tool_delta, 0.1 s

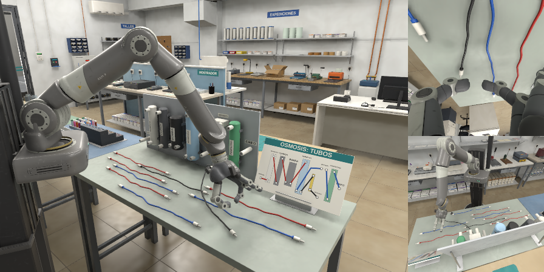R 104 580 924, 28 94 -20, 78 -10 62, 23, tips 0 -24 157, 30 125 157, 0 22 160, -30 124 158. Base. Camera 670, 0 31 95, 100 1 0

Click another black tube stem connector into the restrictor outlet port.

R462473513510499516499t500500500i500500500m500501500r500500500 B500500500
